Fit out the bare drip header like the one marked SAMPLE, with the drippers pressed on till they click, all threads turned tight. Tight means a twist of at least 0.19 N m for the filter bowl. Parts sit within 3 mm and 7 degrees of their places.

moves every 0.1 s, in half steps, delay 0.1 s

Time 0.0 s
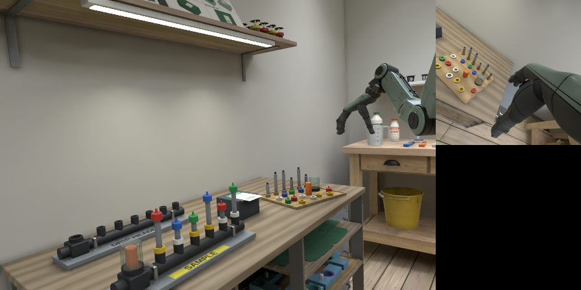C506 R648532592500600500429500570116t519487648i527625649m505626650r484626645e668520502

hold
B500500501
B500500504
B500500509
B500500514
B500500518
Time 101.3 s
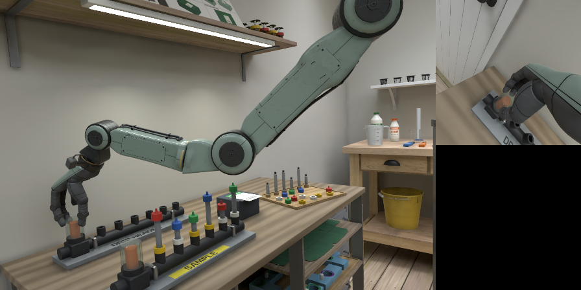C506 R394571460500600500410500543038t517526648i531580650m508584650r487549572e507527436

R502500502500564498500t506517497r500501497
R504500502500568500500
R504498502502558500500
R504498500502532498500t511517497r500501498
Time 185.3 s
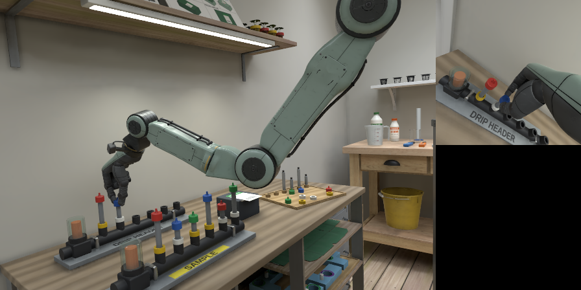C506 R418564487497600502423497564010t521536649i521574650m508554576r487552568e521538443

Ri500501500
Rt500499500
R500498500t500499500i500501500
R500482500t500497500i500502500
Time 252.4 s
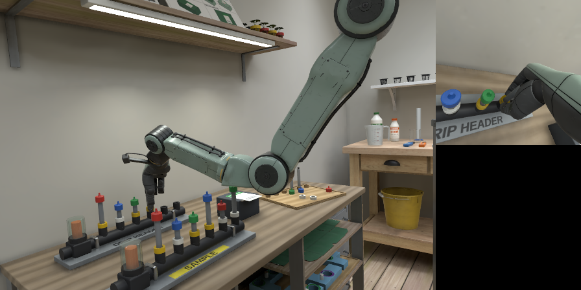C506 R437577508491600501474497596010t520536648i521574650m508554576r487552567e530543445

hold
R500502500500498500500t501505499i501495499
Rt500501500i500500501
Rt500499500i500501500
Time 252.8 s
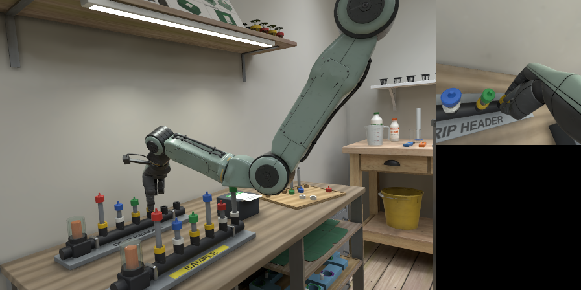C506 R437577508491600501473497596010t520536648i521575650m508554576r487552567e530543445

R500500500500502500500
Rt500499500i500500499
R500496502t500499500i500501500
R509476507500502500500t500495500i499505500m500500501r500500501
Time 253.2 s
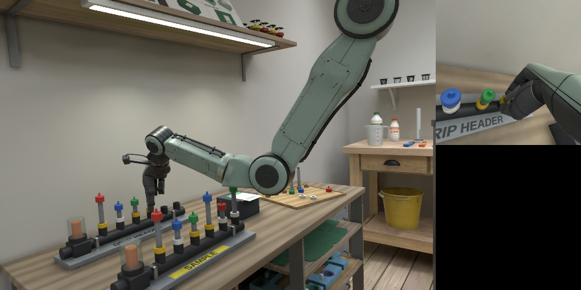C506 R437577508491600501474497596013t520534649i521576650m508554576r487552567e530543445

R524456515500504500500t500495500i499506500m500500502r500498505
R553458530500510500500t500497500m500499508r500499506
R579470544500516498500t499500500i500501500m500499505r500499506
R592480553500518498500t500501500m499499508r500499506
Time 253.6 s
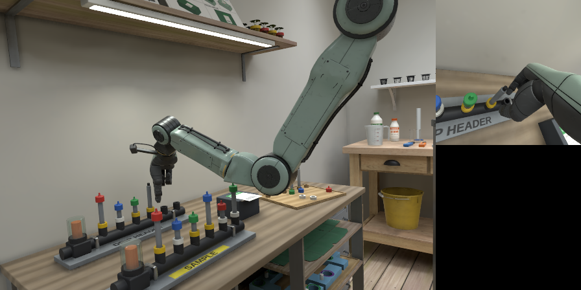C506 R446569513491600502480496598019t520529649i520582650m508553581r487551573e532544446

R594486555498516498500t500501500m499500506r500498505
R594488555498516496500m500500506r500498504
R594488555500518496500
R594488553500518498500m500500502
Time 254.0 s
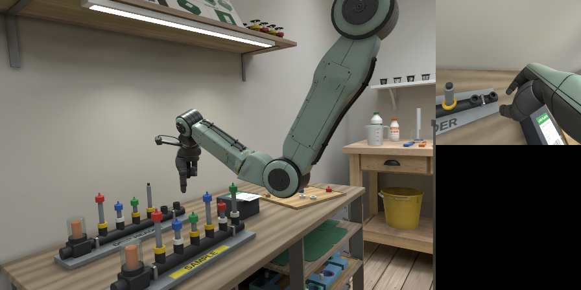C506 R467566526492600502492497600018t520530649i520582650m508552588r487548579e540547449

R594488555500518498500
R592488555500518496500
R592488555500518496500
R594488553500518498500
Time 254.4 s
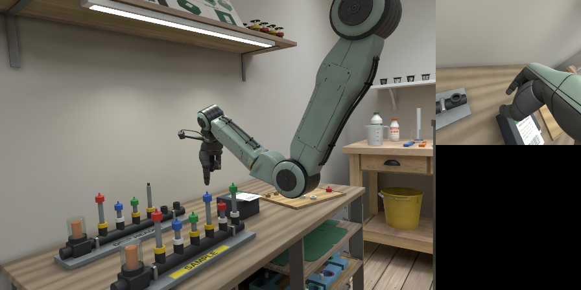C506 R488563538494600503506497600018t520530649i520582650m508552589r487548579e547549452

R594488553500518498500
R592488555500518496500
R592488555500518496500
R592488553500518498500
